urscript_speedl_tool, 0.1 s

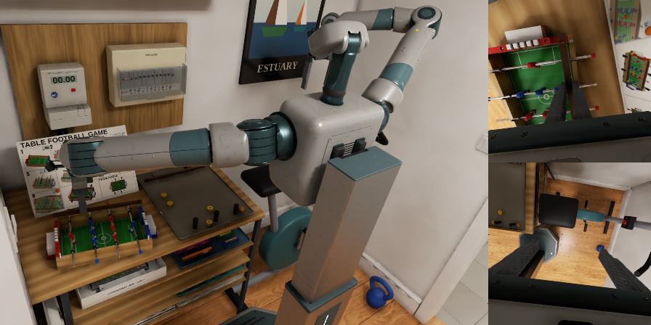R 386 527 1528, 0 100 0, 82 0 57, 128. L -478 961 1067, 1 100 0, -41 0 91, 13. Base. Camera 1903, 7 53 84, 99 -14 0

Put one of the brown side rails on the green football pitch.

speedl(in_tool([0.000, 0.000, 0.000, 0.00, 0.00, 0.00]), a=5) # right
rq_move(0) # right
speedl(in_tool([0.004, -0.006, 0.001, 0.00, 0.00, 0.00]), a=5) # left
rq_move(255) # left
set_base([0.000, 0.000, 0.00])
